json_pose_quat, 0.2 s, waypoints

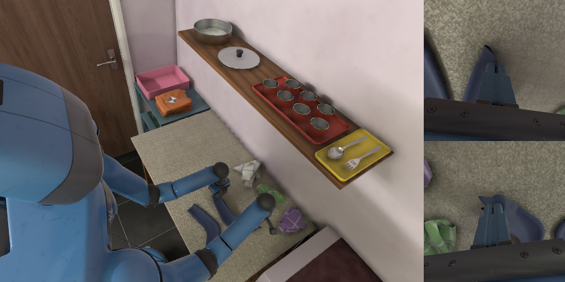R 615 -122 80, 6 0 -100, -100 -6 -6, 2. L 555 105 48, 6 1 -100, 100 6 6, 3. Base. Camera 136 -359 1147, 39 54 -75, 85 -52 7
{"right": {"position": [0.615, -0.122, 0.080], "rotation": [0.023, -0.726, 0.687, -0.022], "gripper": 0.002}, "left": {"position": [0.555, 0.105, 0.048], "rotation": [0.020, 0.687, 0.726, 0.023], "gripper": 0.003}, "base": [0.000, 0.000, 0.000]}

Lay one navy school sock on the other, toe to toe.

{"right": {"position": [0.604, -0.121, 0.094], "rotation": [0.031, -0.726, 0.686, -0.027], "gripper": 0.001}, "left": {"position": [0.550, 0.104, 0.056], "rotation": [0.025, 0.687, 0.726, 0.031], "gripper": 0.001}}
